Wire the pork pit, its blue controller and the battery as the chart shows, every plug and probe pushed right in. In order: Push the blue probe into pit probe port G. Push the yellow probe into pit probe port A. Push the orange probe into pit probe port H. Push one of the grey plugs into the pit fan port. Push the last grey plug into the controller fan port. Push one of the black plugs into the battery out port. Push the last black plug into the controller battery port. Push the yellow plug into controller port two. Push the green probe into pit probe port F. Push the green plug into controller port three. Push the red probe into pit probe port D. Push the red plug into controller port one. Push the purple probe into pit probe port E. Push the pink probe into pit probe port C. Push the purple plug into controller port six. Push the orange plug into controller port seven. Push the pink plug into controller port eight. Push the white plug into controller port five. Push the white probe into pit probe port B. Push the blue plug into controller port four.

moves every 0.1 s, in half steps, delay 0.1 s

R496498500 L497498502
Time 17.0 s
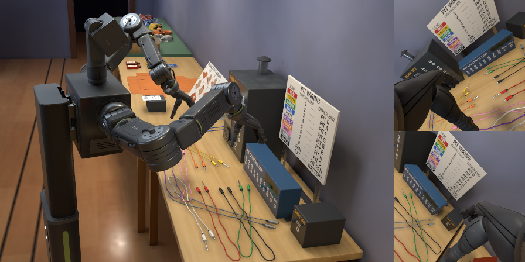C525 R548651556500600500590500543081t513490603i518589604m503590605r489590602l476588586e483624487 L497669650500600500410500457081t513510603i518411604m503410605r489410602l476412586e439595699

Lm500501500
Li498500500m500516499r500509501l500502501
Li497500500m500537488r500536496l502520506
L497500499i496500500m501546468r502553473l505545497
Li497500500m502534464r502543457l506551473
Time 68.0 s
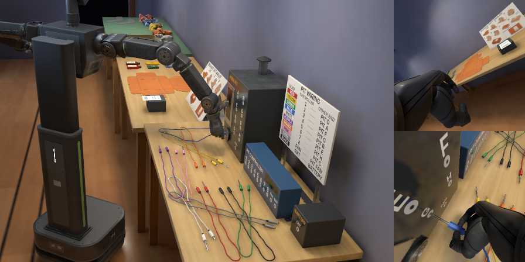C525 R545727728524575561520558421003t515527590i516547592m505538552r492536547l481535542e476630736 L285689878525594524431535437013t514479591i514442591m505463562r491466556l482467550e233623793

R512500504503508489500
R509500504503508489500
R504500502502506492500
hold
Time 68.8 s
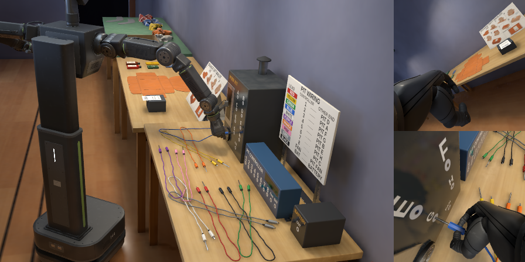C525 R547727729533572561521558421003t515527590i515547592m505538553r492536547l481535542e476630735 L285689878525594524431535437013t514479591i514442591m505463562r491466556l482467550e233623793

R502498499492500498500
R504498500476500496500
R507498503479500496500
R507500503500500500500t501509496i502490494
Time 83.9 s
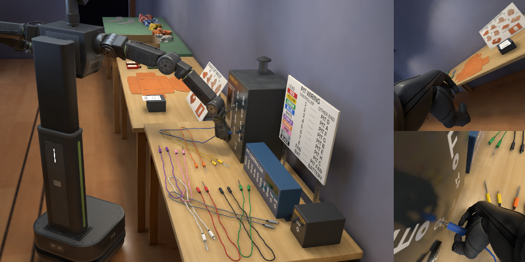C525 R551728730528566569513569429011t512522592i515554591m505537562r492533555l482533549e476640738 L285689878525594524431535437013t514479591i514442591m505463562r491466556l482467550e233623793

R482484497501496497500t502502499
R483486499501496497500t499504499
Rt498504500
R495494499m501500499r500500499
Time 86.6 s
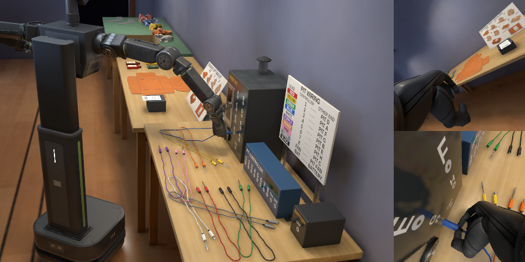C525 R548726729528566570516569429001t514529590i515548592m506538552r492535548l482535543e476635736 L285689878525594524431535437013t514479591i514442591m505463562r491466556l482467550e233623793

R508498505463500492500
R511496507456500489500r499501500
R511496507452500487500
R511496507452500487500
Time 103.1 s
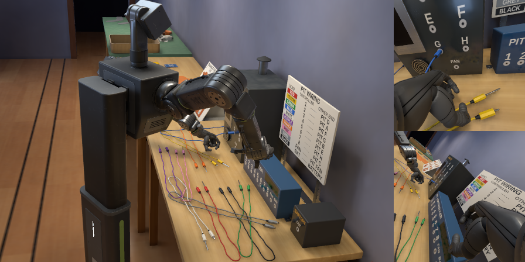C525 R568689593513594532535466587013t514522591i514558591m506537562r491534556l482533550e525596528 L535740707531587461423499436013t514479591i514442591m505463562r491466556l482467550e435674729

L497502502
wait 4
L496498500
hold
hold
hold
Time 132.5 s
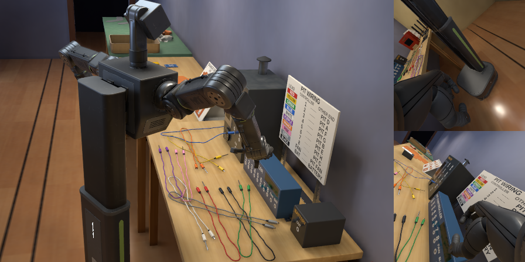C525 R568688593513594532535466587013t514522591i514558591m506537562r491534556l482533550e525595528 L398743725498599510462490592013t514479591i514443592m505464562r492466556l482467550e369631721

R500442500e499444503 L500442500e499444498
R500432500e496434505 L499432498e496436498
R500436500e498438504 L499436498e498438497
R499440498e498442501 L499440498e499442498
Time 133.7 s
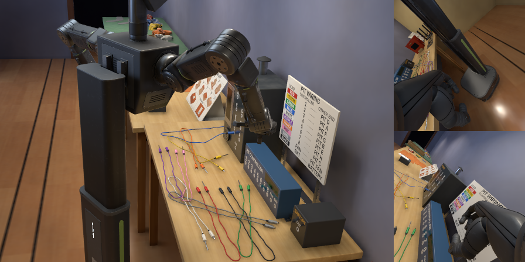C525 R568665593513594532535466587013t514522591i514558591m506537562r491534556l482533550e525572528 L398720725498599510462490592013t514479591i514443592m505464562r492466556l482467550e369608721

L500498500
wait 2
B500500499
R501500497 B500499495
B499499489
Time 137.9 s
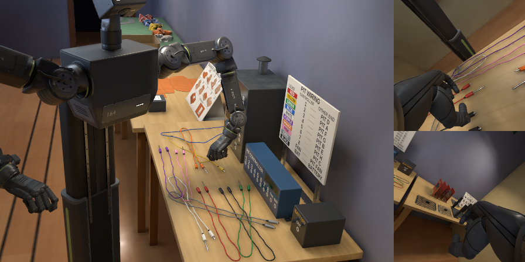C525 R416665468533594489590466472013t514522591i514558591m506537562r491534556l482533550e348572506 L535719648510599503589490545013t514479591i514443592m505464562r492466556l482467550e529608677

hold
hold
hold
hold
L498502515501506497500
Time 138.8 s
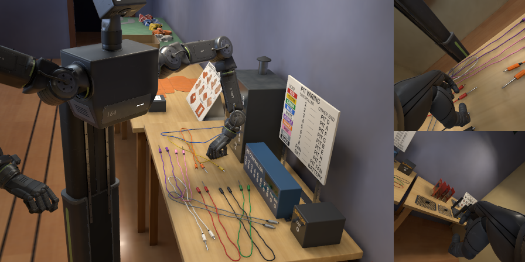C525 R416665468533594489590466472013t514522591i514558591m506537562r491534556l482533550e348572506 L535721657515599505593484534013t514479591i514443592m505464562r492466556l482467550e528607678

L494518632522554482500
L493522635526558484500
L496524631528562485500
L496528620533564489500
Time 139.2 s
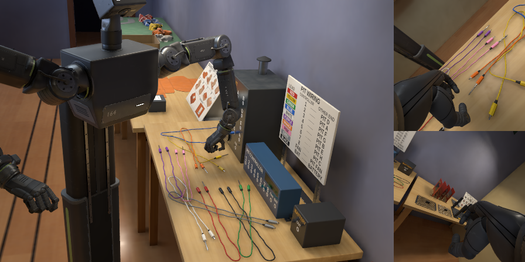C525 R416664469533594489590466472013t514522591i514558591m506537562r491534556l482533550e348572506 L535724679526596512596473501013t514479591i514443592m505464562r492466556l482467550e527606678

L495532608535564493500
L495536592536562497500
L496538578538562500500
L494542560538562505500
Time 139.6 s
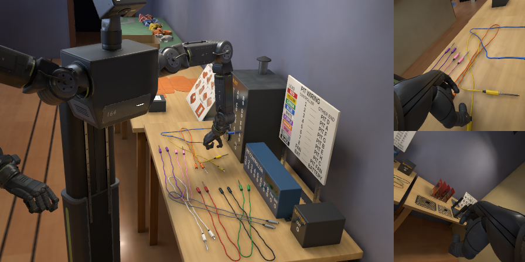C525 R416664469533594489590466472013t514522591i514558591m506537562r491534556l482533550e348572506 L534730696534592519589475462013t514479591i514443592m505464562r492466556l482467550e529612677

L495544545540562508500
L494546529540558508500
L494544518539554507500
L495536508532544506500
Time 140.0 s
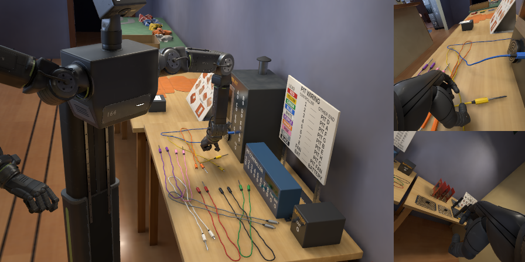C525 R416664469533594489590466472013t514522591i514558591m506537562r491534556l482533550e348572506 L533737702537589527572491431013t514479591i514443592m505464562r492466556l482467550e531624673

L495526503524532504500
L497516499
L497508499507510500500
hold
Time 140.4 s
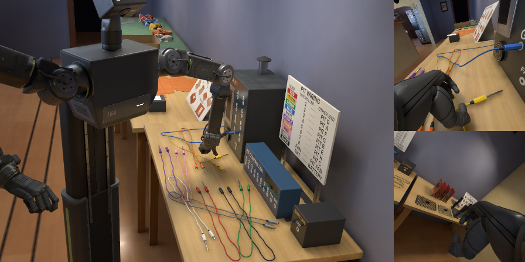C525 R416664469533594489590466472013t514522591i514558591m506537562r491534556l482533550e348572506 L533740703539587530561500421013t514479591i514443592m505464562r492466556l482467550e531631670

hold
hold
L511508510
L521516520500502500500
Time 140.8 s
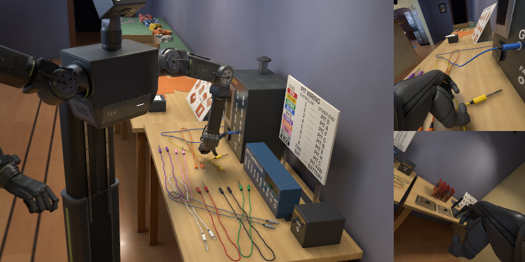C525 R416664469533594489590466472013t514522591i514558591m506537562r491534556l482533550e348572506 L533741703540587530561500420013t514479591i514443592m505464562r492466556l482467550e531631670

L533528531500506500500e501530483
L539534537500508500500
L532536530
L521532515
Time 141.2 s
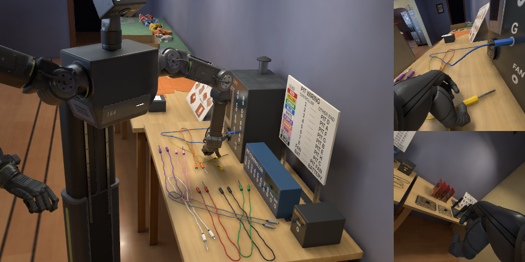C525 R416664469533594489590466472013t514522591i514558591m506537562r491534556l482533550e348572506 L539746709541587529558500418013t514479591i514443592m505464562r492466556l482467550e531637667

L509528506
L501524502
L498520501
L498514501
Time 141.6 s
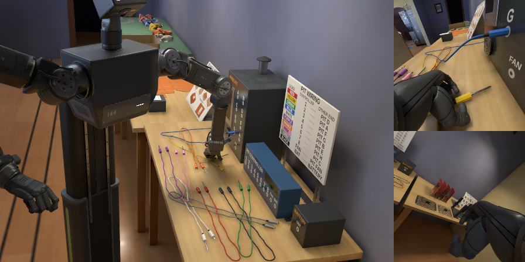C525 R416664469533594489590466472013t514522591i514558591m506537562r491534556l482533550e348572506 L540750709541587529558500418013t514479591i514443592m505464562r492466556l482467550e530642665

L500508500
L500504500
hold
hold
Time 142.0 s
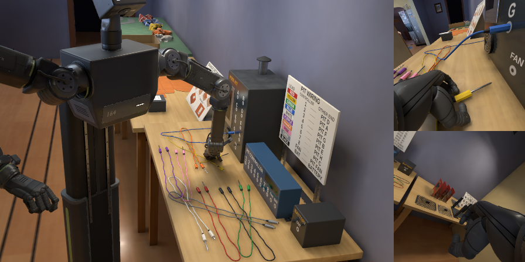C525 R416665468533594489590466472013t514522591i514558591m506537562r491534556l482533550e348572506 L540751709541587529558500418013t514479590i514443592m505464562r492466556l482467550e529643664

Lt500497500i500503500
Lt500495500i500505500
hold
Lt500497500i501505500
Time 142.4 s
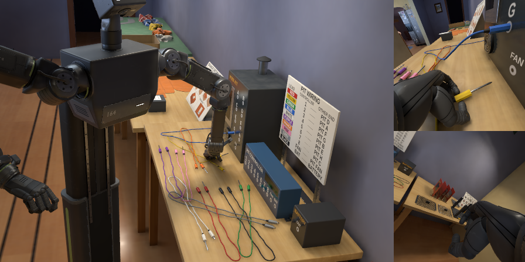C525 R416665468533594489590466472013t514522591i514558591m506537562r491534556l482533550e348572506 L540751709541587529558500418007t515475590i515446592m505464562r492466556l482467550e529643664

Li501505500
Lt500498500i501505500
Lt500498500i500505500
L500500500t500501500i500501499
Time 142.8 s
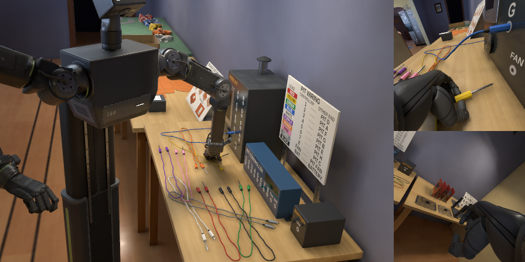C525 R416665468533594489590466472013t514522591i514558591m506537562r491534556l482533550e348572506 L540751709541587529558500418004t515474591i515451592m505464562r492466556l482467550e529643664

Lt500497499i500504498m500500499r500500499l501500499
Lt500495498i501506497m500500497r500500497l501500498
Lt500496498i501504498
Lt500498499i500503499m500500497r500500497l500500498
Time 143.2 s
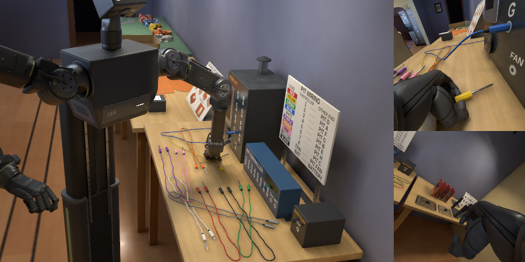C525 R416664469533594489590466472013t514522591i514558591m506537562r491534556l482533550e348572506 L540751709541587529558500418003t515473590i515452591m505464560r492466554l482467549e529643664

Ll500500498
Lt500497499m500500498
Lr500499499l500499499
hold
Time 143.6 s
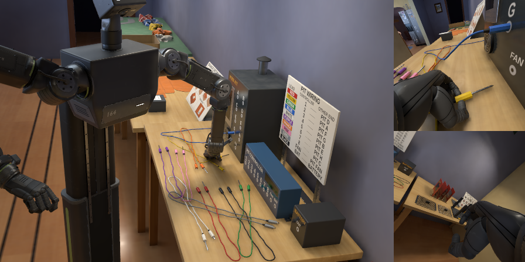C525 R416664469533594489590466472013t514522591i514558591m506537562r491534556l482533550e348572506 L540751709541587529558500418003t515474590i515452592m505464557r492466552l482467547e529643664

hold
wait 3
L498492501498502501500t500494498i501505497r500500499
L497482499497502502500t501492497i502508496m500499498r500499498l500500498
L498466501493504504500t501492497m500500498
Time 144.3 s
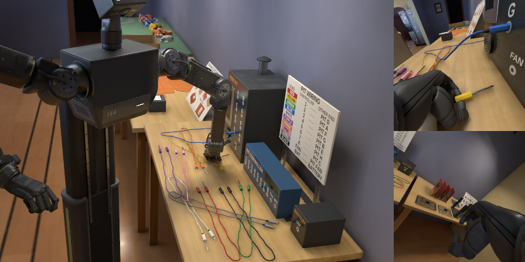C525 R416664469533594489590466472013t514522591i514558591m506537562r491534556l482533550e348572506 L540750709541587528557500418003t514473590i516453592m505463557r492465550l482466546e530641665

L496450500490506506500t501492497m500500498r500500498
L497436502489506509500m500500498r500499498l500499498
L495424503487508510500t501490496i500509495
L496410505485508509500t502489495i501511494m500499499
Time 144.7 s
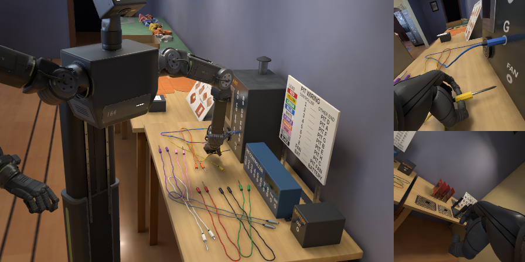C525 R416664469533594489590466472013t514522591i514558591m506537562r491534556l482533550e348572506 L539741709538590522554498416002t514473590i516453592m505463554r492464548l482465543e531630670

L492394507482510509500t502487494i502512493m500499499
L489380509479510508500t502486492i503513491r499500499
L485370509478510506500t502484491i503515490
L481364511477508505500t502484491i503515489e444348539
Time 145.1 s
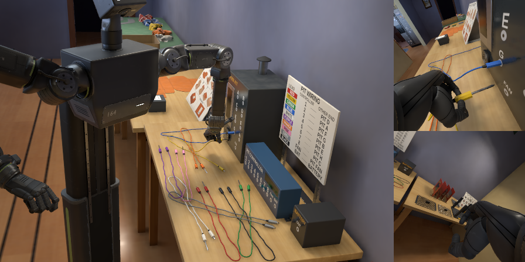C525 R416664469533594489590466472013t514522591i514558591m506537562r491534556l482533550e348572506 L538723710534593510550491414002t514472590i516453591m505462553r491464547l482465543e528608678

L478362514477508500500e435350528
L477362516474508495500
L476364522473508491500
L480366529473512483500
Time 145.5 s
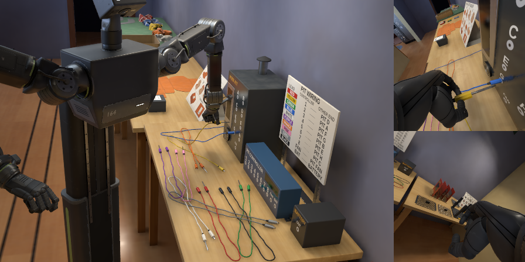C525 R416664469533594489590466472013t514522591i514558591m506537562r491534556l482533550e348572506 L534701712536593496546479414002t514472590i516453591m505462553r491464547l481465543e517584682

L488372538476516475500
L502392550483522468500
L515416559491524466500e371466530
L522452555498522471500e388502535
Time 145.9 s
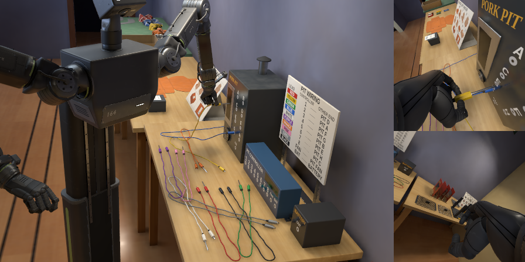C525 R416665468533594489590466472013t514522591i514558591m506537562r491534556l482533550e348572506 L535682719549586482532464413002t514472590i516453591m505462553r491464547l481465543e499569683

L524480544504516479500t502486493i502514491e416524535
L520496525504510488500t503485492e449524524
Lt502487493e475516513
Lt502491496i501509495m500500499
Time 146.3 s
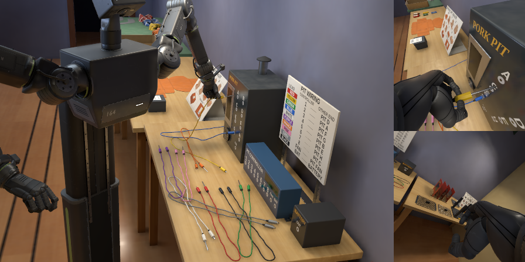C525 R416664469533594489590466472013t514522591i514558591m506537562r491534556l482533550e348572506 L538679725555581480522462410002t513472590i516453591m505462553r491464547l481465543e488573688

Lt502493497i501507496
hold
Li501508496
hold
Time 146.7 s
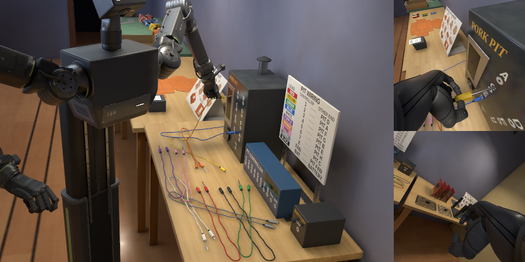C525 R416664469533594489590466472013t514522591i514558591m506537562r491534556l482533550e348572506 L538679725555581480522463410003t514473590i516453592m505462552r491464547l481465543e488573688

hold
hold
hold
L504498500499498503500
L507498500499496505500
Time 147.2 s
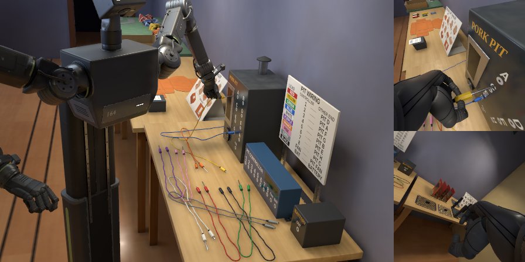C525 R416664469533594489590466472013t514522591i514558591m506537562r491534556l482533550e348572506 L538679725555581480522463410003t514473590i515453592m505462552r491464547l481465543e488573688

L511498503497492511500
L515500505496490516500
L515500505496488516500
L513502502497490514500
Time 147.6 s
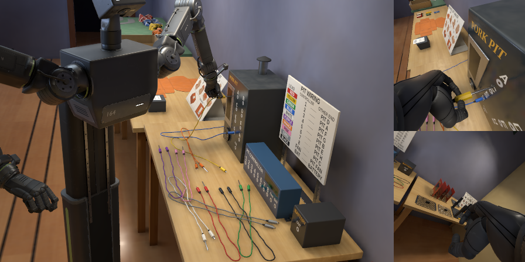C525 R416664469533594489590466472013t514522591i514558591m506537562r491534556l482533550e348572506 L540679726550584481529463412003t514473590i515453592m505462552r491464547l481465543e502570682

L508502502498494508500
hold
hold
hold
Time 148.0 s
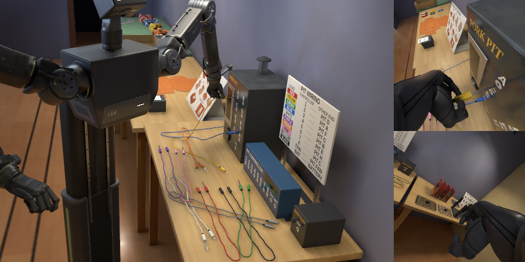C525 R416664469533594489590466472013t514522591i514558591m506537562r491534556l482533550e348572506 L541680726547586481533463413003t514473590i515453592m505462552r491464547l481465543e509570679

hold
hold
hold
hold
hold
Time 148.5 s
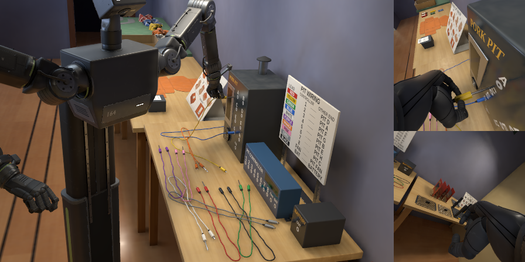C525 R416664469533594489590466472013t514522591i514558591m506537562r491534556l482533550e348572506 L541680726547586481533463413003t514473590i515453592m505462552r491464547l481465543e509570679

hold
L502498499t501493498i502509495m500500501
L504500500501500502500
L507500500
L510500501499500503500
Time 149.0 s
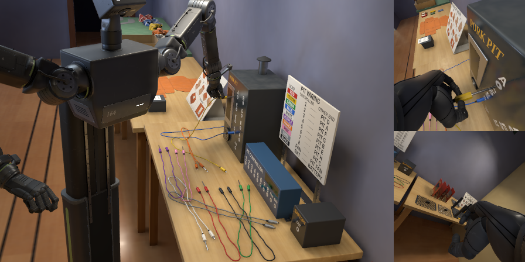C525 R416664469533594489590466472013t514522591i514558591m506537562r491534556l482533550e348572506 L541680726547586481533463413003t513473591i517453592m505462553r491464547l481465543e510570679

L512500500
L510500501
hold
Lt502491496
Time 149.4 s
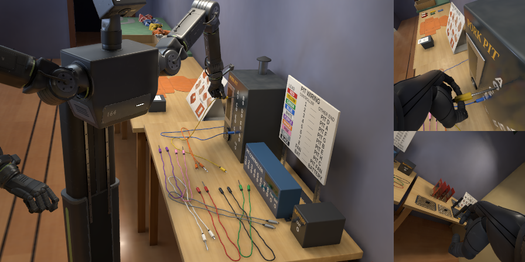C525 R416664469533594489590466472013t514522591i514558591m506537562r491534556l482533550e348572506 L543680726546587481533463413003t513473591i517453592m505462553r491464547l481465543e513571677

Lt502489495i501510494
Lt503488494i501511492
Lt503486493i502513491
Lt504485492i503514490
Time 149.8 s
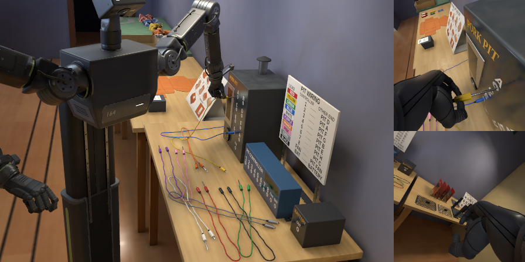C525 R416664469533594489590466472013t514522591i514558591m506537562r491534556l482533550e348572506 L543680726546587481533463413002t512473590i516454591m505462553r491464547l481465543e514571677

L499498498t504484492i503515490
L496500498
L491500496
L488500496t503488494i502511493
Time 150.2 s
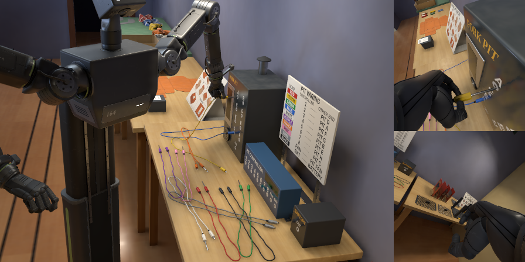C525 R416664469533594489590466472013t514522591i514558591m506537562r491534556l482533550e348572506 L543680726546587481533463413002t512472590i516454591m505462553r491464547l481465543e513571677

L486498497t503493497i502507496m500500499
Li501507496
hold
hold
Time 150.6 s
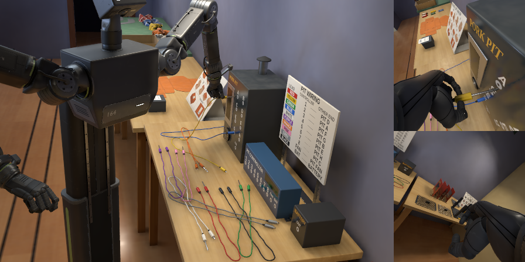C525 R416664469533594489590466472013t514522591i514558591m506537562r491534556l482533550e348572506 L541680726546587481533463413003t513473590i516453591m505462552r491464547l481465543e511570678

hold
hold
hold
hold
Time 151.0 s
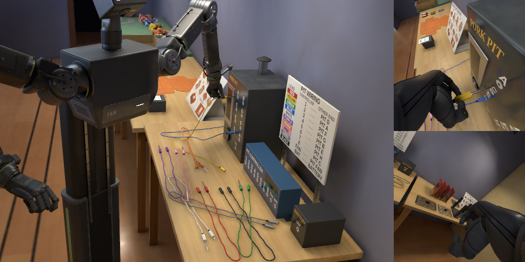C525 R416664469533594489590466472013t514522591i514558591m506537562r491534556l482533550e348572506 L541680726546587481533463413003t514473590i516453591m505462552r491464547l481465543e511570678

L502500499
L504502500500502500500
L508502502501504502500
L508502502499504503500
L508502502499504503500
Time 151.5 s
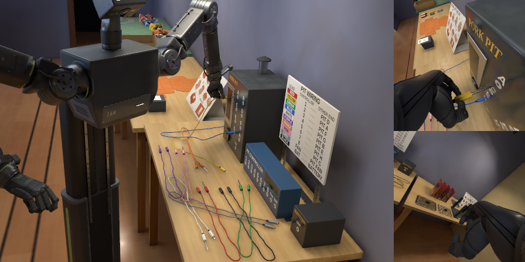C525 R416664469533594489590466472013t514522591i514558591m506537562r491534556l482533550e348572506 L542680726545587480532463413003t514473590i516453591m505462552r491464547l481465543e512571678

L508500502
L508498502
L505498501
hold
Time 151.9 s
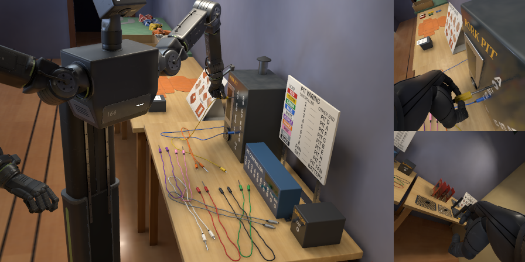C525 R416664469533594489590466472013t514522591i514558591m506537562r491534556l482533550e348572506 L543680727544587480532463412003t514473590i516453591m505462552r491464547l481465543e515572677

L502500499
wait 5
L500498500
L504496502499500503500
L508496502
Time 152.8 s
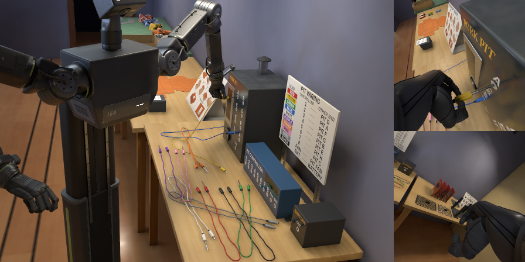C525 R416664469533594489590466472013t514522591i514558591m506537562r491534556l482533550e348572506 L543680727544587480532463412003t514473590i516453591m505462552r491464547l481465543e515572676

L514496503499500505500
L520496502
L518498503
L517500501
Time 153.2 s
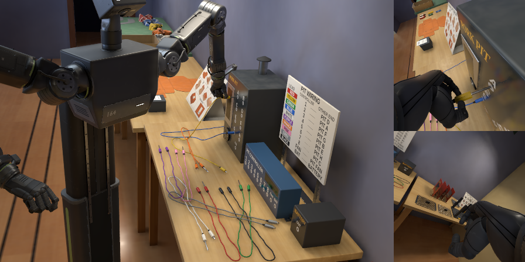C525 R416664469533594489590466472013t514522591i514558591m506537562r491534556l482533550e348572506 L546680727542588479532464413003t514473590i516453591m505462552r491464547l481465543e521573673

L511498503
hold
Lt501491496i502508496m500500501
Lt501489495i502510494
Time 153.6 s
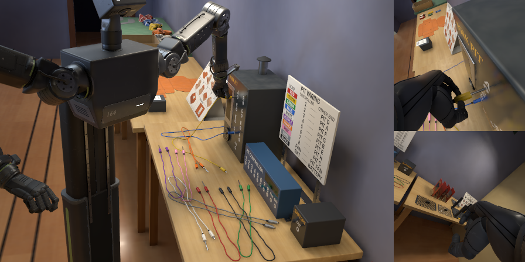C525 R416664469533594489590466472013t514522591i514558591m506537562r491534556l482533550e348572506 L547679728542588479533464413003t513473590i516453591m505462552r491464547l481465543e523574672

Lt502488494i502511493
Lt502486493i501512492
L503502501492500498500t503484492i502514491
L505502501476500496500i503515490
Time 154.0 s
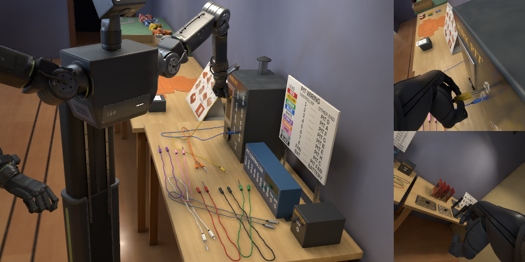C525 R416664469533594489590466472013t514522591i514558591m506537562r491534556l482533550e348572506 L547679728542588479533463413002t513472590i516453591m505462553r491464547l481465543e523574672

L505502501463500492500t503484492
L507502500457500491500
L508500502
L508500502497500499500
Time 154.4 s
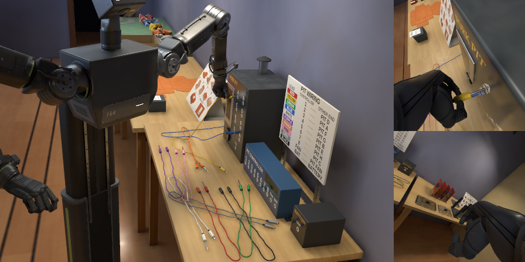C525 R416665469533594489590466472013t514522591i514558591m506537562r491534556l482533550e348572506 L548680727546581463531446421002t512472590i516453591m505462553r491464547l481465543e524579674

L509498499523500507500
L510498501540502511500
L510498501547502511500
L510498501548502510500
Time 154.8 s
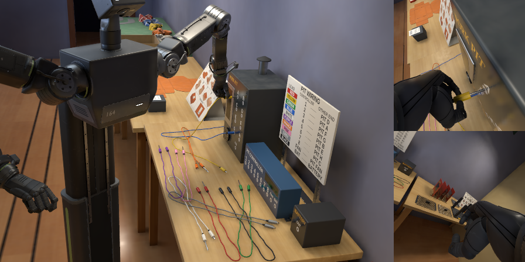C525 R416665468533594489590466472013t514522591i514558591m506537562r491534556l482533550e348572506 L548679728543586472533456416002t512472590i516453591m505462553r491464547l481465543e525576671

L510498501548500510500
L508498502548500513500
L507498503
L508500502504500502500
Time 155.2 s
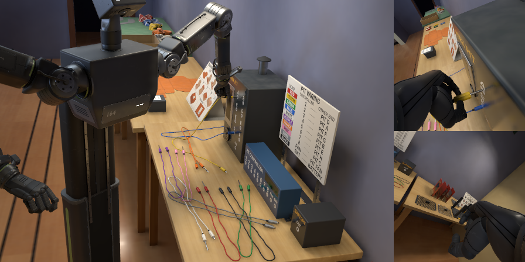C525 R416664469533594489590466472013t514522591i514558591m506537562r491534556l482533550e348572506 L549680729537593496534482408002t512472590i516453591m505462553r491464547l481465543e526574669

L508502502475500494500
L508502505459500490500
L508502505453500489500
L509502504453500489500
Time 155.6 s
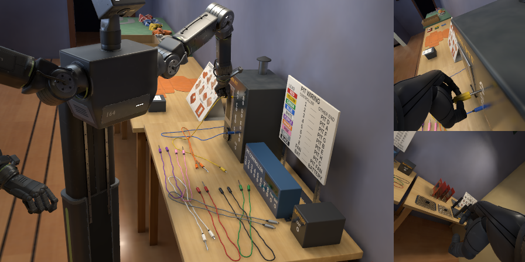C525 R416665468533594489590466472013t514522591i514558591m506537562r491534556l482533550e348572506 L549680728540590486534471411002t512472590i516454591m505462553r491464547l481465543e527576669

L510504501453500489500t505484492
L511504503452500490500
hold
L511502503496500500500
